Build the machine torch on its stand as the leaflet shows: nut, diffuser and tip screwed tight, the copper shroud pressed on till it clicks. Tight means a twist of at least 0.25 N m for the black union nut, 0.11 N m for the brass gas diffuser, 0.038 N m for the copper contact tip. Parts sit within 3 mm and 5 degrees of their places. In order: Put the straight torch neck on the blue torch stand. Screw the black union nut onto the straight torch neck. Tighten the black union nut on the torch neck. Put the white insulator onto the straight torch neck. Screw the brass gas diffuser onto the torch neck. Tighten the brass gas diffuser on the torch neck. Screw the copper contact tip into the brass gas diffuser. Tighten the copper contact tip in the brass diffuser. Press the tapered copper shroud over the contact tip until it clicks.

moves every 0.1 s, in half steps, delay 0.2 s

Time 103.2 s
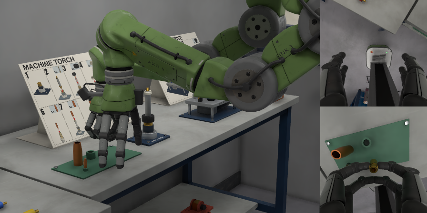C514 R461621629499600501574500567012t518487630i518514630m482505630r482495630e532557597 L479594522500600500520500598126t518574647i518426647m482426647r482574647e545549485

R560428594501502499500
R560430596501504499500
R562434598500504497500
R563440599500504497500
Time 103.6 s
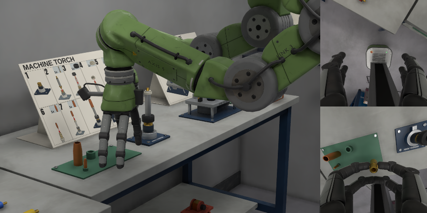C514 R473606649499600500575500566012t518487630i518514630m482505630r482495630e535552603 L479594522500600500520500598126t518574647i518426647m482426647r482574647e545549485

R560446596
R552460585500502500500
R545476570
R532494547501502499500
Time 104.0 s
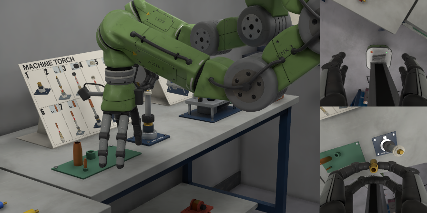C514 R485593670500600500577500564012t518487630i518514630m482505630r482495630e536545614 L479594522500600500520500598126t518574647i518426647m482426647r482574647e545549485

R520506525
R508506509
R503502500
hold
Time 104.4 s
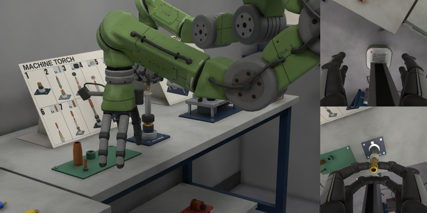C514 R491592681500600499578500563012t518487630i518514630m482505630r482495630e537541620 L479594523500600500520500598126t518574647i518426647m482426647r482574647e545549485

hold
hold
hold
hold
R502496496
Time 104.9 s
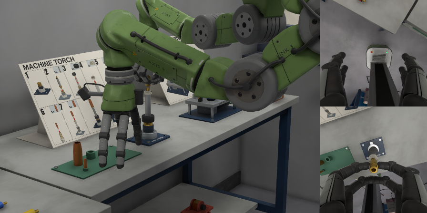C514 R492592681500600500578500563012t518487630i518514630m482505630r482495630e537542620 L479594523500600500520500598126t518574647i518426647m482426647r482574647e545549485

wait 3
R500502497
R500506497
R502508496
R502506496
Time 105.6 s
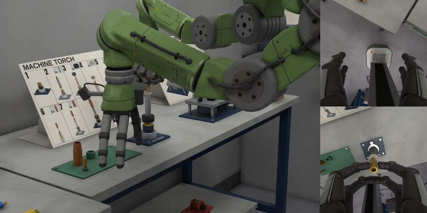C514 R491593681500600500578500563012t518487630i518514630m482505630r482495630e537542620 L479594522500600500520500598126t518574647i518426647m482426647r482574647e545549485

R502508496
R500506497
R500504497
hold
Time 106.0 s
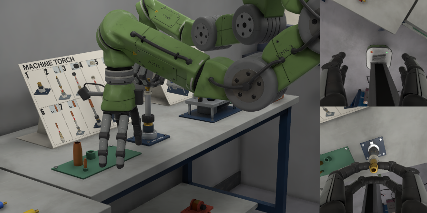C514 R491595681500600500578500563012t518487630i518514630m482505630r482495630e537543620 L479594523500600500520500598126t518574647i518426647m482426647r482574647e545549485

hold
R497500494500530500500
R493498493499562501500
R488500492501592501500
R486500494500610500500
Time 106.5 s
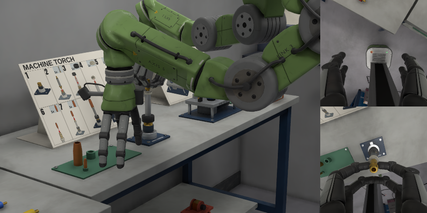C514 R491595681500600500582500557012t518487630i518515630m482505630r482495630e537543620 L479594523500600500520500598126t518574647i518426647m482426647r482574647e545549485

R485498498500620500500
R484498501500624500500
R486498505500624500500
R488498508500624503500
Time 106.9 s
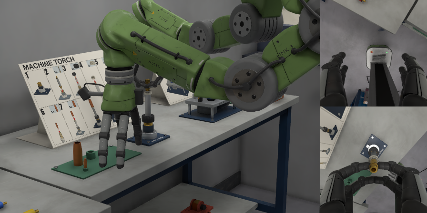C514 R488595680500600500599500486012t518487630i518515630m482505630r482495630e535546621 L479594522500600500520500598126t518574647i518426647m482426647r482574647e545549485

R491498511501624501500
R495498512500624500500
R499498514500624500500
R503498516500624500500
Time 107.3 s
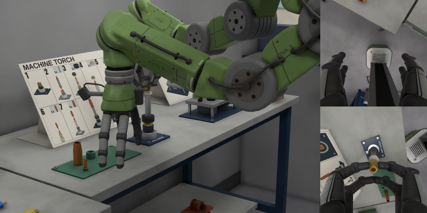C514 R485595682500600500551500414012t518487630i518514630m482505630r482495630e533548623 L479594523500600500520500598126t518574647i518426647m482426647r482574647e545549485

R508498515500624500500
R511498512500624500500
R515498511500624500500
R517498507500624500500
